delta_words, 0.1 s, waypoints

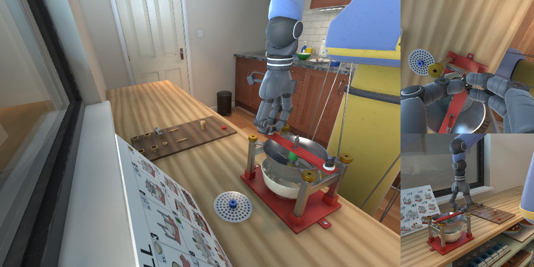R 193 284 503, 0 100 0, 72 0 69, 4, tips 0 -17 158, 15 7 159, -15 14 161. Base. Camera 455, -3 49 87, 100 6 0

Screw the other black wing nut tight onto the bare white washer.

R down 1 cw 19 close 4t500515491i500490494m500483491 B499500500
